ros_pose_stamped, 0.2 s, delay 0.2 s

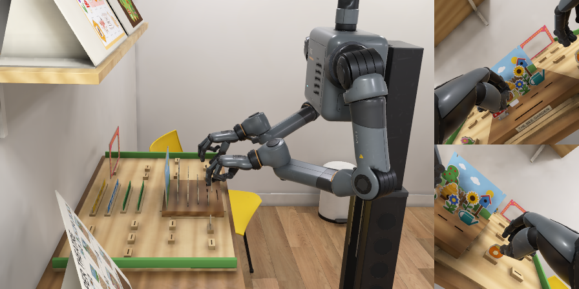R 435 -213 81, 41 3 -91, 91 5 41, 18, tips 17 36 124, 26 70 125, 6 71 125, -12 33 67. L 417 -1 82, 49 -3 -87, -87 5 -49, 0, tips 21 -58 113, 25 -68 125, 6 -65 128, -12 -33 68. Base. Camera 486 1488 704, -4 -95 -31, -100 4 3
right_pose: {position: {x: 0.4346, y: -0.2131, z: 0.0813}, orientation: {x: 0.672, y: 0.710, z: 0.153, w: 0.143}}
right_gripper: {position: 0.0182}
right_thumb: {thumb_x: 0.0167, thumb_y: 0.0361, thumb_z: 0.1239}
right_index: {index_x: 0.0256, index_y: 0.0704, index_z: 0.1251}
right_middle: {middle_x: 0.0056, middle_y: 0.0711, middle_z: 0.1249}
right_ring: {ring_x: -0.0125, ring_y: 0.0333, ring_z: 0.0675}
left_pose: {position: {x: 0.4173, y: -0.0010, z: 0.0817}, orientation: {x: -0.664, y: 0.704, z: -0.184, w: 0.173}}
left_gripper: {position: 0.0000}
left_thumb: {thumb_x: 0.0214, thumb_y: -0.0578, thumb_z: 0.1134}
left_index: {index_x: 0.0254, index_y: -0.0679, index_z: 0.1249}
left_middle: {middle_x: 0.0056, middle_y: -0.0653, middle_z: 0.1280}
left_ring: {ring_x: -0.0124, ring_y: -0.0332, ring_z: 0.0677}
base: {forward: 0.0000, left: 0.0000, turn_left: 0.000}

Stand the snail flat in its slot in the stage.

right_pose: {position: {x: 0.4361, y: -0.2126, z: 0.0739}, orientation: {x: 0.672, y: 0.711, z: 0.149, w: 0.143}}
right_gripper: {position: 0.0180}
right_thumb: {thumb_x: 0.0168, thumb_y: 0.0360, thumb_z: 0.1239}
right_index: {index_x: 0.0260, index_y: 0.0703, index_z: 0.1251}
right_middle: {middle_x: 0.0056, middle_y: 0.0710, middle_z: 0.1250}
right_ring: {ring_x: -0.0122, ring_y: 0.0331, ring_z: 0.0679}
left_pose: {position: {x: 0.4197, y: -0.0012, z: 0.0744}, orientation: {x: -0.669, y: 0.693, z: -0.193, w: 0.189}}
left_thumb: {thumb_x: 0.0252, thumb_y: -0.0750, thumb_z: 0.1000}
left_index: {index_x: 0.0243, index_y: -0.0564, index_z: 0.1213}
left_middle: {middle_x: 0.0056, middle_y: -0.0558, middle_z: 0.1246}
left_ring: {ring_x: -0.0122, ring_y: -0.0330, ring_z: 0.0681}
